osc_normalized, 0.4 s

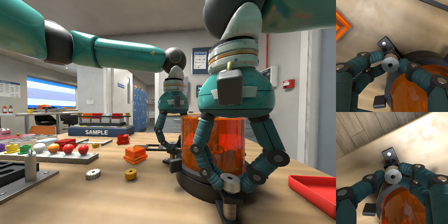R 363 -9 64, 1 -2 -100, 17 99 -1, 17, tips 0 -18 146, 12 17 147, -12 16 147. L 499 113 63, -1 0 -100, 49 -87 0, 18, tips 0 17 146, 12 -20 147, -12 -16 147. Base. Camera 186 28 161, 95 31 -3, 31 -95 0

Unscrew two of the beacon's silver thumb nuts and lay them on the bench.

[0.007, 0.004, 0.012, -0.004, 0.012, 0.651, 1.00, 0.000, 0.083, -0.029, 0.000, -0.054, -0.018, 0.000, -0.061, -0.024, 0.004, 0.001, 0.015, 0.000, 0.001, 0.651, 0.98, 0.000, -0.059, -0.030, 0.000, 0.069, -0.017, 0.000, 0.041, -0.023, 0.000, 0.000, 0.000]
